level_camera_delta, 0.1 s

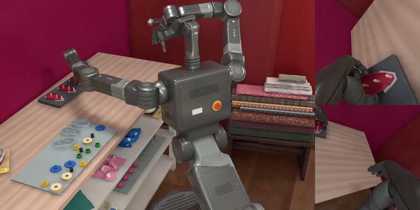R -4 843 2031, 0 100 0, -44 0 90, 96, tips 15 -12 123, 21 106 124, 4 106 125, -13 107 122, -28 104 102. L -477 1082 2145, -22 97 7, -23 2 -97, 33, tips 16 -14 125, 15 -79 125, 6 -44 66, -10 -42 59, -22 -41 53. Base. Camera 1941, -1 51 86, 100 1 0

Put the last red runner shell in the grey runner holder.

R500500500 L500503501497500496485t500494500i500505500m500500500r500500500l501501501 B500500500
